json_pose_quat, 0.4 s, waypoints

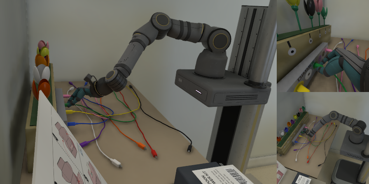R 672 7 36, 72 7 -69, 8 -100 -1, 1, tips 13 30 104, 13 48 105, 5 38 52. Base. Camera 740 908 413, -34 -88 -33, -94 33 10
{"arm": {"position": [0.672, 0.007, 0.036], "rotation": [0.020, -0.918, -0.037, -0.394], "gripper": 0.001, "thumb": [0.013, 0.030, 0.104], "index": [0.013, 0.048, 0.105], "middle": [0.005, 0.038, 0.052]}, "base": [0.000, 0.000, 0.000]}

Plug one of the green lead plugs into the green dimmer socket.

{"arm": {"position": [0.668, 0.008, 0.039], "rotation": [0.021, -0.917, -0.039, -0.396], "gripper": 0.004, "thumb": [0.013, 0.027, 0.104], "index": [0.013, 0.050, 0.106]}}
